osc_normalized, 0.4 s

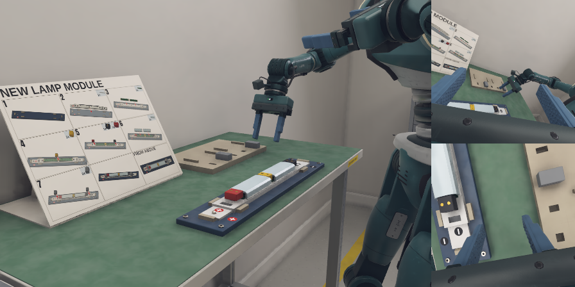R 386 -176 935, 20 32 -93, 86 -51 1, 58. L 311 284 1226, 53 -84 -7, -77 -51 38, 110. Base. Camera 484 1054 1197, 4 -97 -23, -100 -4 0

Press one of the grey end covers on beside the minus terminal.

[0.072, -0.577, -0.007, -0.023, 0.011, 0.002, -0.05, 0.000, 0.000, 0.000, 0.000, 0.000, 0.000, -1.00, 0.000, 0.000, 0.000]
